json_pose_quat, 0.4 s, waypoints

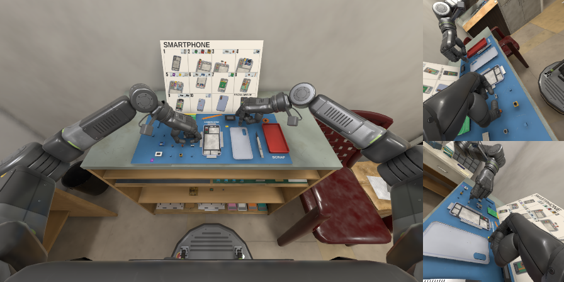R 505 -119 67, 9 33 -94, 24 91 34, 0, tips 21 45 80, 17 48 125, 6 44 75, -10 40 66, -23 39 60. L 426 89 41, -3 2 -100, -9 100 2, 5, tips 17 -33 107, 18 -62 108, 6 -43 74, -10 -40 66, -21 -39 60. Base. Head 0 50. Camera 90 0 494, 61 0 -79, 0 -100 0
{"right": {"position": [0.505, -0.119, 0.067], "rotation": [0.023, 0.127, 0.977, 0.172], "gripper": 0.000, "thumb": [0.021, 0.045, 0.080], "index": [0.017, 0.048, 0.125], "middle": [0.006, 0.044, 0.075], "ring": [-0.010, 0.040, 0.066], "little": [-0.023, 0.039, 0.060]}, "left": {"position": [0.426, 0.089, 0.041], "rotation": [0.014, 0.043, -0.999, -0.010], "gripper": 0.005, "thumb": [0.017, -0.033, 0.107], "index": [0.018, -0.062, 0.108], "middle": [0.006, -0.043, 0.074], "ring": [-0.010, -0.040, 0.066], "little": [-0.021, -0.039, 0.060]}, "base": [0.000, 0.000, 0.000], "head": [-0.002, 0.874]}

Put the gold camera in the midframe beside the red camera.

{"right": {"position": [0.505, -0.119, 0.066], "index": [0.018, 0.048, 0.125], "middle": [0.006, 0.043, 0.075], "little": [-0.022, 0.038, 0.060]}, "left": {"position": [0.395, 0.113, 0.030], "rotation": [0.001, 0.043, -0.999, 0.009], "thumb": [0.017, -0.032, 0.106], "index": [0.018, -0.061, 0.108], "middle": [0.006, -0.044, 0.074], "ring": [-0.010, -0.039, 0.065], "little": [-0.021, -0.039, 0.059]}, "head": [-0.004, 0.872]}
